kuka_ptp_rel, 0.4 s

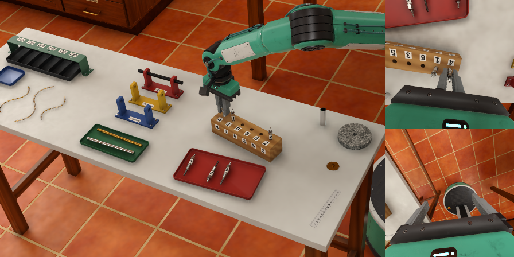R joints 108 6 -87 92 -72 94 -93, 491 97 267, 0 0 -100, 0 -100 0, 110. L joints -34 123 0 91 122 -55 91, 524 596 79, 0 1 -100, 100 -2 0, 12. Torso joints 562. Camera -501 1694 1398, 54 -50 -68, -75 -65 -12

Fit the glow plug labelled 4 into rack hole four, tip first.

R: PTP_REL {A1 -0.01, A2 -0.05, A3 -0.02, A4 -0.10, A5 0.00, A6 0.02, A7 -0.05}
L: PTP_REL {A1 -0.83, A2 -0.20, A3 0.22, A4 -0.12, A5 -0.22, A6 0.56, A7 0.03}
L: GRIP(0.4)
